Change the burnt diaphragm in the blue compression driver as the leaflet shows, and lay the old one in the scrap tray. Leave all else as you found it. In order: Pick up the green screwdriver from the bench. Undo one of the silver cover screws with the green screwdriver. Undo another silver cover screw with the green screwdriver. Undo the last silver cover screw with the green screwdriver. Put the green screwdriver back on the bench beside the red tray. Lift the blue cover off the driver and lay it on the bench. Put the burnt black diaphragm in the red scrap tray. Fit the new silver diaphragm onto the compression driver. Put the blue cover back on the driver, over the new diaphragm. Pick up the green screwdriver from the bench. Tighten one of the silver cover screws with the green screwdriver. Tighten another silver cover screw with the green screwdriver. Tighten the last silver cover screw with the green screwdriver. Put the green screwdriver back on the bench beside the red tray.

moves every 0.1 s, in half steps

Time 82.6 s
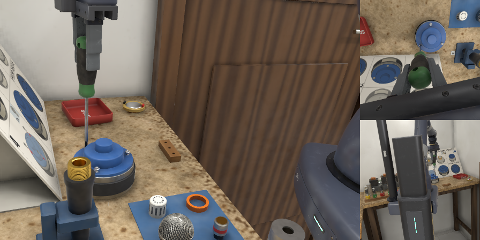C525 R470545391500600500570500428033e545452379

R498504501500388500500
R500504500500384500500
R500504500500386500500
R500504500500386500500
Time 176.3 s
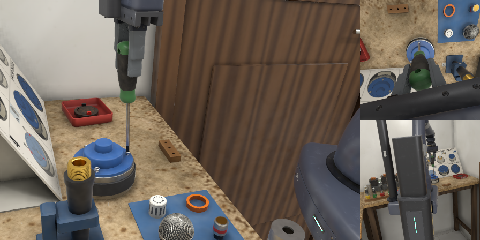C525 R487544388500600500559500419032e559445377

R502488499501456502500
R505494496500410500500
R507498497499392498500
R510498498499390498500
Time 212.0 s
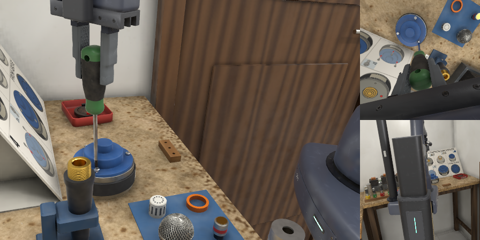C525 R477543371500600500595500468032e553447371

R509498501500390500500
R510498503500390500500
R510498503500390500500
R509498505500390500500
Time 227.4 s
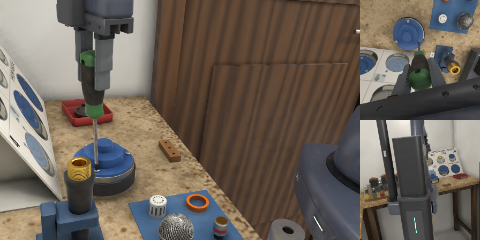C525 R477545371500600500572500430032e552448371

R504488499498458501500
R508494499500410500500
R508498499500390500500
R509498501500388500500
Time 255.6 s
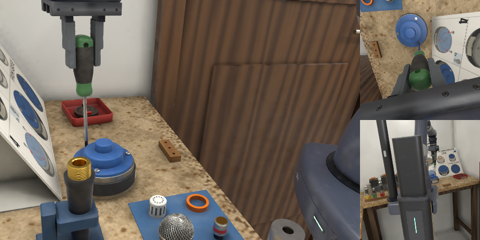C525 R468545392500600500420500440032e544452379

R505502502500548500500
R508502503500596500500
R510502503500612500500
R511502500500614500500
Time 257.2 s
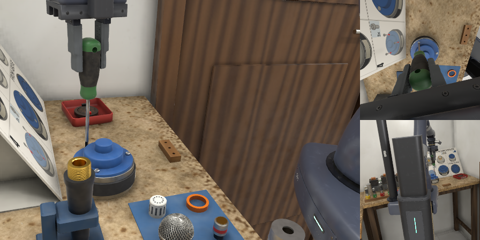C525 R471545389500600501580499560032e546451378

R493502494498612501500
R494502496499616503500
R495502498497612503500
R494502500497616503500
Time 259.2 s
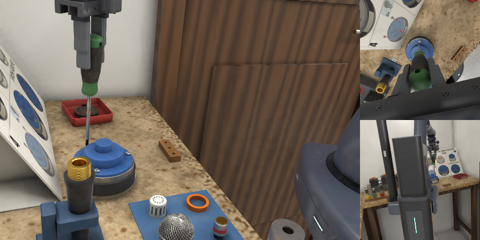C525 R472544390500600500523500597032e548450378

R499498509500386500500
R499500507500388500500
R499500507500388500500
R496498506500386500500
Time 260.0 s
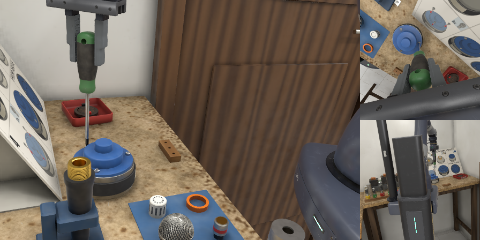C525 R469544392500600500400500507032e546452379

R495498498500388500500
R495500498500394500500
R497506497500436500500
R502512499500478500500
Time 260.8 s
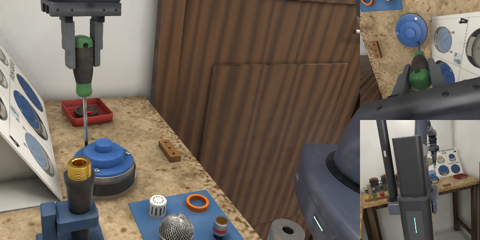C525 R468545391500600500420500440032e544452379

R503502501500508500500
R505502502498548501500
R508502503498590501500
R510502503500610500500
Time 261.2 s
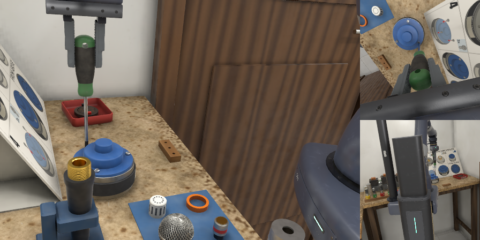C525 R469545392500600500402500481032e545452379

R511502500500614500500
R510502498500616500500
R510502498498614501500
R509502496498616501500
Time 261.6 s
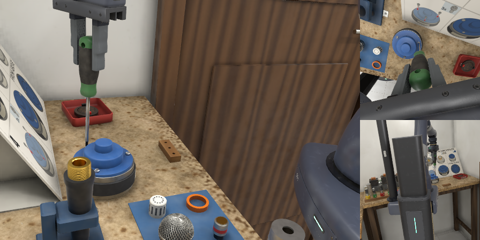C525 R471545392499600501422499562032e546451379

R509502494498616501500
R506502493498614501500
R505502491497614499500
R503502490498614501500
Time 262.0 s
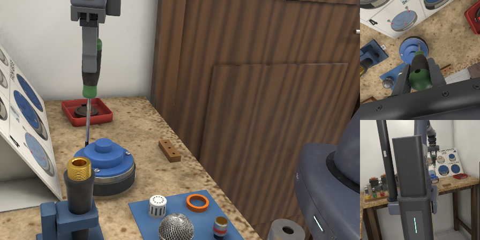C525 R471545390500600501496499600032e547451379

R503502490498614501500
R501502491496612501500
R499502492496612501500
R497502493496614501500
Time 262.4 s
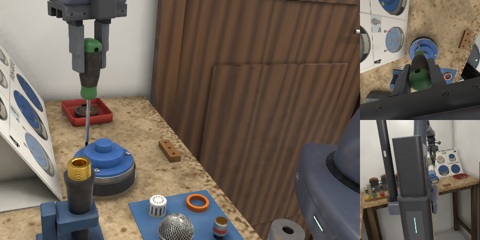C525 R471545389500600501573499569032e547451378

R495502493496614501500
R493502494496614501500
R503498501500486500500
hold
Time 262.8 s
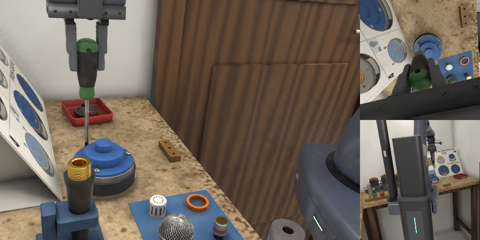C525 R471545388500600501589499546032e546451378

hold
hold
R500498500500498500500
R502496499500498500505
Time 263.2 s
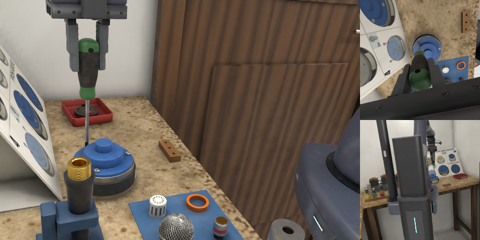C525 R471545388500600501588499548032e546451378

R503478501
R502456506499496503500
R506446536497468514500
R512458573493434526500
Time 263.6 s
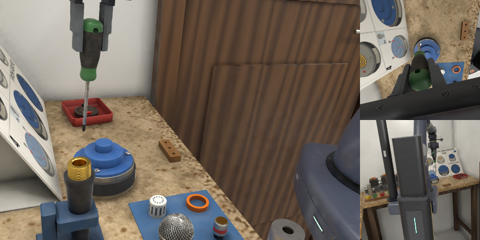C525 R471537394492600499577507563032e551448379

R515478587496422532500
R513500587503422535500
R509514582508426536500
R507522581510428537500
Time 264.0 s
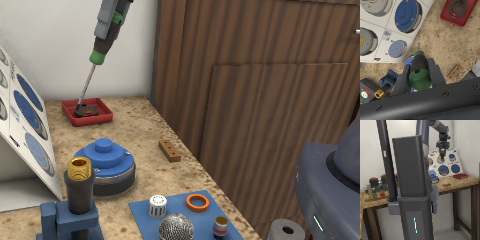C525 R473538413469594489526519595032e560445386

R506528575512434536500
R506544573516438535500
R504570569519442536500
R501586562520446533500
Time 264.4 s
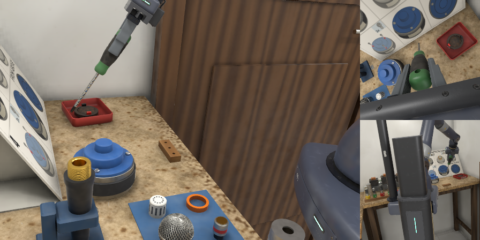C525 R474550429451585482478508597032e558449397

R502584542516464524500
R502578521510482513500
R502554506504492505500
R502534499
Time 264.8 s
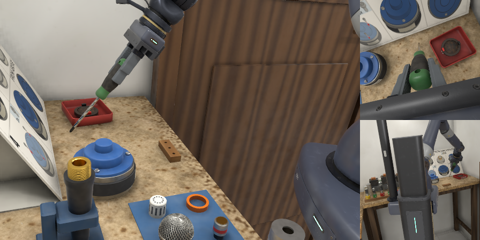C525 R474565433447582480465500594032e551456407

R509520501
R516516502
R527526509
R537538511501500497505
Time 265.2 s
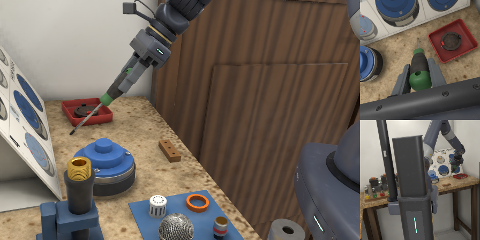C525 R478570435446582480465500594032e550458409

R537544511
R537548511
R532552509
R529554508
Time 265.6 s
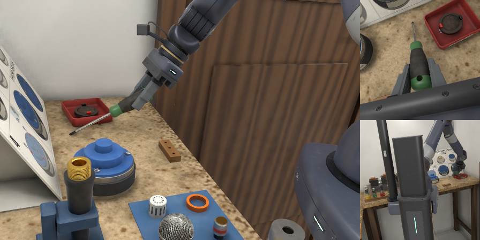C525 R485581437446582480465500594032e550462415

R524554506
R519554505
R512546502
R507536501
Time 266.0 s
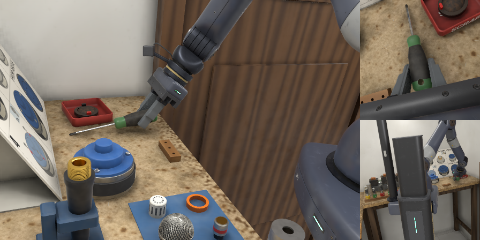C525 R488592438446582480465500594032e547469422

R504524500
R502514499
hold
hold
hold
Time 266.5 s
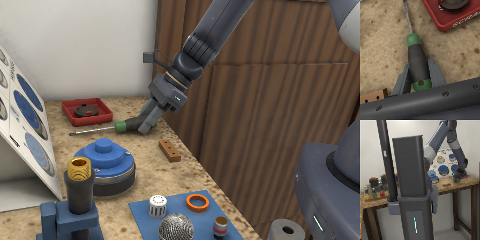C525 R489595438446582480465500594032e545471423

hold
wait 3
R501498497500498500514
hold
R500500500500500500500
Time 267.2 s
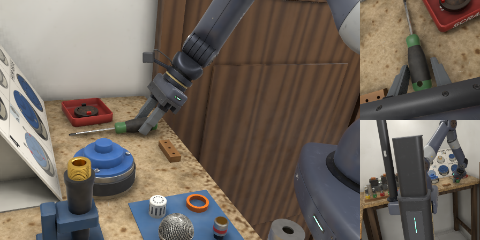C525 R489595438446582480464500593046e545471423

R500500500
hold
hold
hold
R502486499
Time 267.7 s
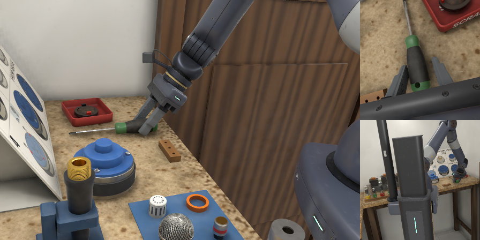C525 R489595438446582480465500593046e545471423

R502472499
R502464499
R500456500
R500432500
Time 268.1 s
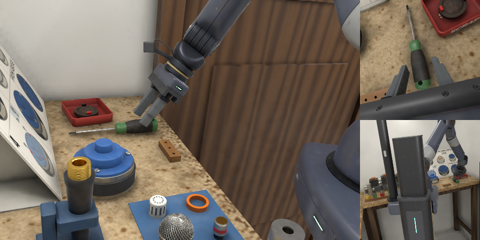C525 R489588438446582480465500594046e548466420

R500408500
R502398499
R505396496500500500506
R512396491
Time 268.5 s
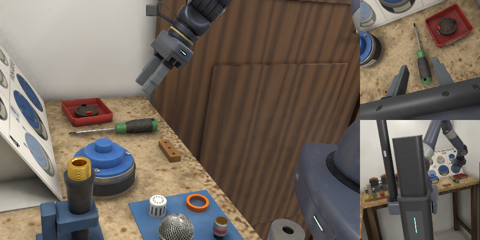C525 R489566438446582480465500594049e558454410

R518406486500500500514
R527440481
R534476478498500501506
R527494483
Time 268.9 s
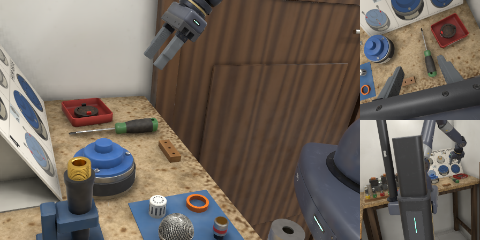C525 R495553434446582480465500594066e567447400

R517498489
R508500493
hold
hold
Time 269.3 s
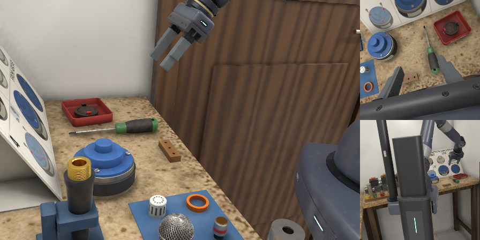C525 R497553433446582480465500594066e568446399

hold
hold
hold
hold
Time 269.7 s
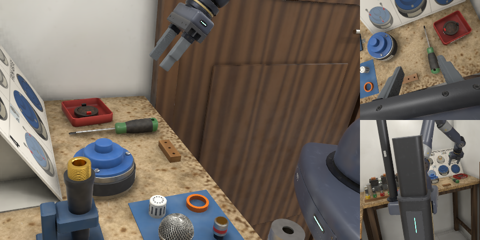C525 R497553433446582480465500594066e568446399

hold
hold
hold
hold
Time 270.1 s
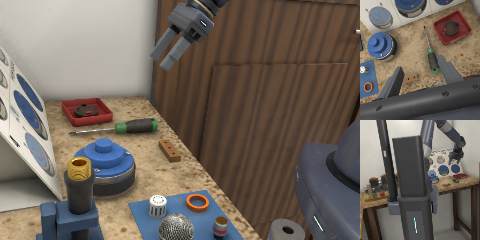C525 R497553433446582480465500594066e568446399

done
